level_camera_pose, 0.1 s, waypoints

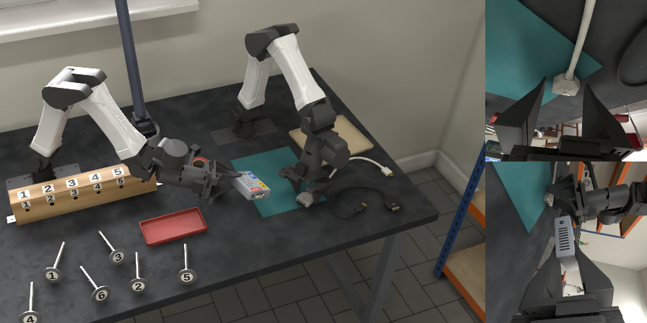R 17 1069 1108, 98 22 -3, 22 -93 29, 25. L 212 1157 1145, -21 94 -28, 75 -3 -66, 60. Camera 1178, 2 67 74, 100 -3 0
R504767527598522497522407529025 L553789536479594472575497434060

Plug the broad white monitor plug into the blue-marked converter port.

R504767527598521497521407530015 L553790536479594472575497434060
